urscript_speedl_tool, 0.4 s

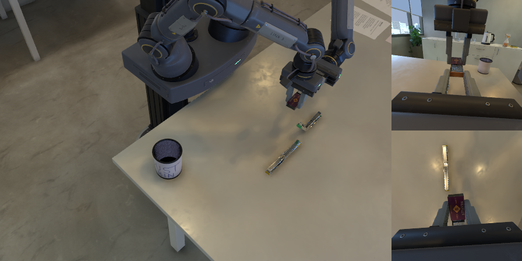R 305 965 856, 0 100 0, -77 0 64, 31. L 355 971 918, -64 4 -77, -77 0 64, 29. Base. Camera 1923, 0 79 61, 100 0 0

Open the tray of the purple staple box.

speedl(in_tool([0.000, 0.000, 0.000, -0.01, 0.00, -0.01]), a=5) # right
rq_move(196) # right
speedl(in_tool([-0.001, 0.000, -0.011, 0.00, 0.00, 0.00]), a=5) # left
rq_move(153) # left
set_base([0.000, 0.000, 0.000])
